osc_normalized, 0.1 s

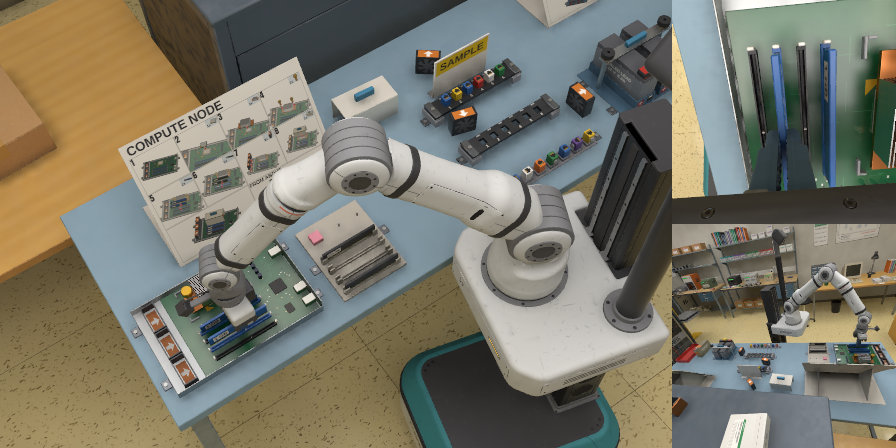R 611 -128 61, 0 0 -100, 24 -97 0, 5. Base. Camera 578 657 1558, -13 -52 -84, -94 33 -6

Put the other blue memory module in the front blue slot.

[-0.001, 0.002, -0.027, 0.000, 0.000, 0.000, 1.00, 0.000, 0.000, 0.000]
